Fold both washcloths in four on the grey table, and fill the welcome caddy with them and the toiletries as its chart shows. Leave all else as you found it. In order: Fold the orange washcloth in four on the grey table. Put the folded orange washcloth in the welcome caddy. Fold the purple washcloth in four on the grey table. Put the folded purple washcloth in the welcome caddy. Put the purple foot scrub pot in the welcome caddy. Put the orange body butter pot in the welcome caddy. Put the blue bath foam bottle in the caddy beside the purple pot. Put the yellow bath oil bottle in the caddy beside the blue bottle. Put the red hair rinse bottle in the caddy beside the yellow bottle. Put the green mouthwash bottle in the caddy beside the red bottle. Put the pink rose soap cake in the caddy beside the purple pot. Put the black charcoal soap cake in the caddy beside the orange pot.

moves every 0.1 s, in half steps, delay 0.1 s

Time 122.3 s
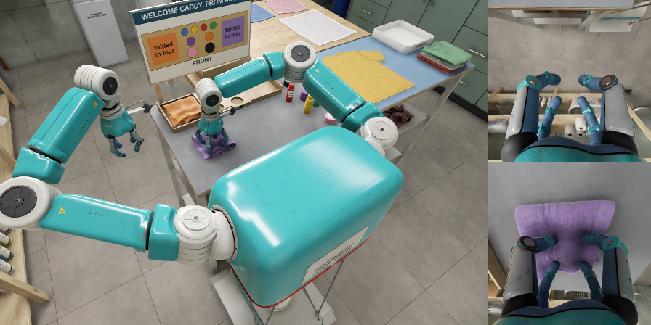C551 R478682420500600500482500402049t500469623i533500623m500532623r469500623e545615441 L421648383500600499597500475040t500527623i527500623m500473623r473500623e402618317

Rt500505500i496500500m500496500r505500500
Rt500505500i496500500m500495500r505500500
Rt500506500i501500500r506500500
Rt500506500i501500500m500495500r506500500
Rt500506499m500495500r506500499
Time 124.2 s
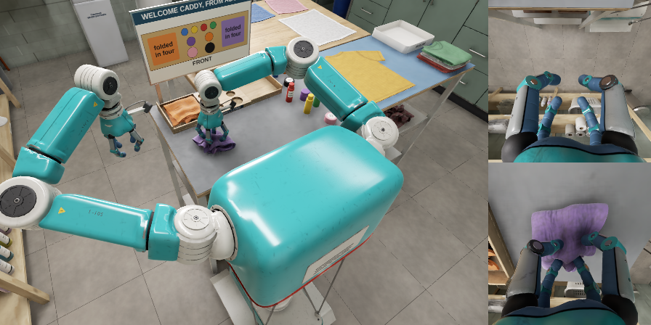C551 R478675420500600500482500402023t500478624i532500623m500515624r475500624e546611440 L421648383500600499597500475040t500527623i527500623m500473623r473500623e402617317

R501496498m500492498
Rm500492498
Rm500492498
Rm500492498
Rm500491498
R500492500m500490500
R502470501t500503499m500490500r502500499
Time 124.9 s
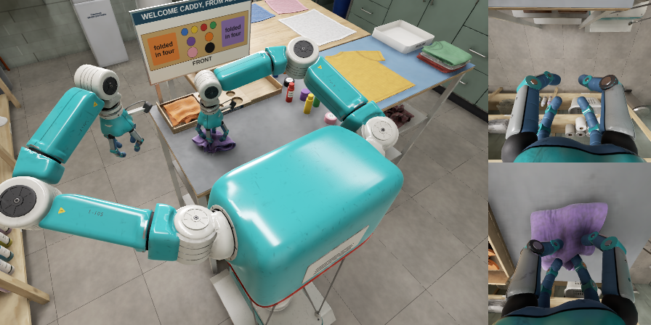C551 R478675420500600500482500402019t500478624i532500623m500510625r475500624e546610440 L421648383500600499597500475040t500527623i527500623m500473623r473500623e402617317

R507450508t500508497i492500498m500488492r510500497
R518438532t500512495i486500496m500483487r516500494
R532442557t500514493i483500494m500481484r518500492
R542462577500502500500t500513494i488500496r516500493e551484529
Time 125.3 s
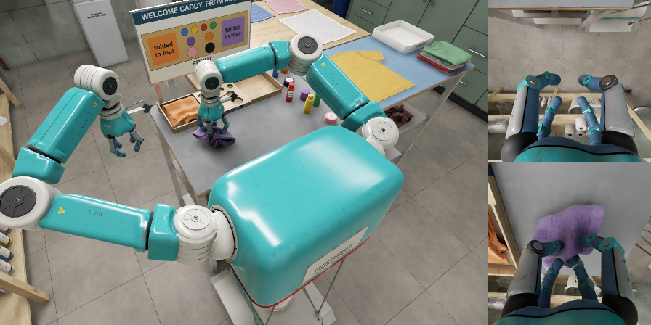C551 R479666423500600500482500402012t500481623i526500621m500506625r479500623e549607441 L421648383500600500597500475040t500527623i527500623m500473623r473500623e402617317

R547486586m500481487e554494532
R548496590500502500500
R549498592
R549496592502502499500
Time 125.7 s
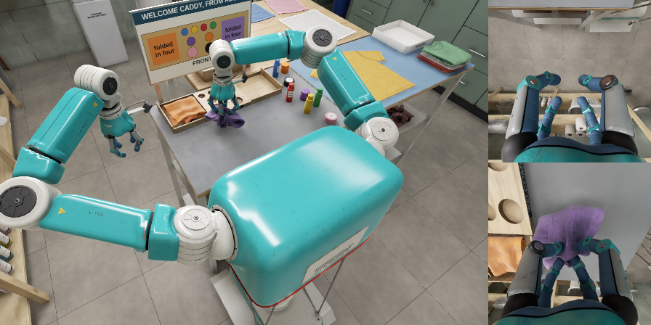C551 R489662441500600500481500402010t500483622i520500620m500506624r480500622e561606448 L421648383500600499597500475040t500527623i527500623m500473623r473500623e402618317

R551496591
R549496592500504500500e543506518
R549498592e538506516
R548496590502502499500e534512515
